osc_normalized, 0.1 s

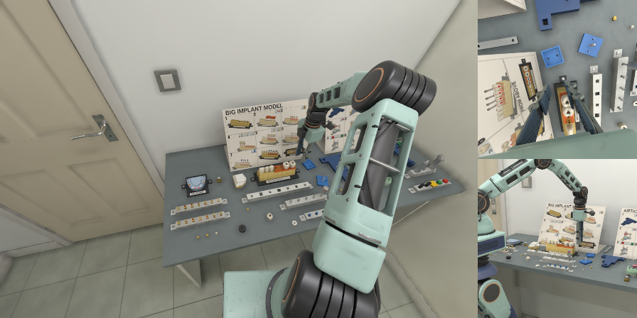R 597 -177 97, 0 0 -100, -95 -32 0, 35. Base. Camera 0 133 741, 67 -2 -74, -3 -100 0

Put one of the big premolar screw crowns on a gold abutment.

[0.007, -0.008, -0.019, 0.000, 0.000, 0.000, 0.49, 0.000, 0.000, 0.000]
